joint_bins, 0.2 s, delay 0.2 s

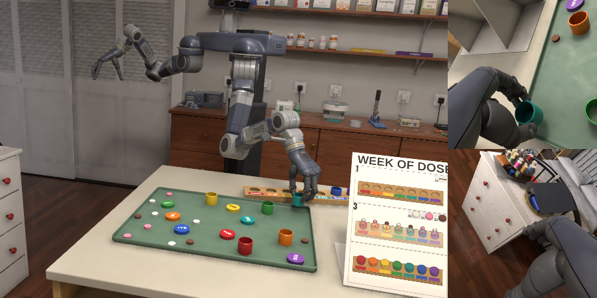R joints 80 78 -53 115 68 -100 36, 420 -369 1101, 0 0 -100, 97 -26 0, 96, tips 15 -12 123, 21 106 124, 4 106 125, -13 107 122, -28 104 102. L joints 49 24 34 97 -15 -80 0, 185 656 862, 0 0 -100, -4 -100 0, 29, tips 15 -24 124, 24 -68 126, 6 -67 125, -10 -40 60, -21 -39 54. Torso joints 576. Base. Camera 1013 1368 1290, -57 -77 -27, -81 58 7

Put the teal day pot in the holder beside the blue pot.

128 128 128 128 128 128 128 255 128 128 128 128 128 128 128 128 128 128 128 128 128 128 128 154 126 138 135 162 111 76 36 128 127 128 128 128 128 128 128 128 128 128 128 128 127 127 128 128 128 128
